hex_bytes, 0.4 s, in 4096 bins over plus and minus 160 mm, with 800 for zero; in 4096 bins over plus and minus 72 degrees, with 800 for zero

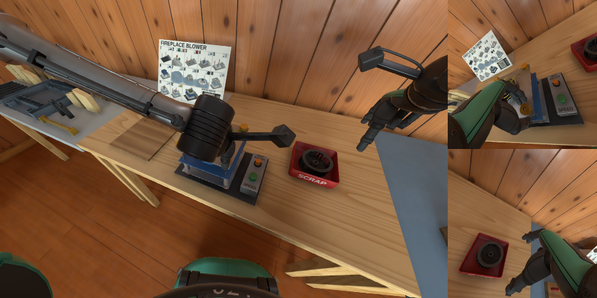R 348 254 272, 0 100 0, 63 0 78, 96, tips 15 -12 123, 23 106 124, 6 106 126, -10 40 66, -22 39 60. L 3 314 241, 2 100 1, -7 1 -100, 33, tips 15 -22 124, 24 -71 125, 6 -70 125, -10 -40 66, -22 -39 60. Base. Head 4 41. Camera 482, -1 75 66, 100 1 0

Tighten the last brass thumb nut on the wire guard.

8008008008008008000008008008008008008008008008008008008008008008007FC7F98038007F82B1A69800800800800800800800800800800800800800800800800800800800800
